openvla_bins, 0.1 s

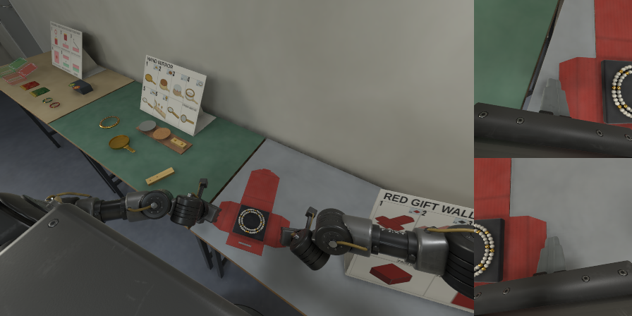R 195 256 717, 7 16 98, 99 11 -9, 0. L -88 187 778, 26 20 94, 88 35 -32, 0. Base. Camera 727, 0 -67 -75

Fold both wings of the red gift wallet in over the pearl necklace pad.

128 129 129 128 128 128 0 128 129 130 128 128 128 0 128 128 128
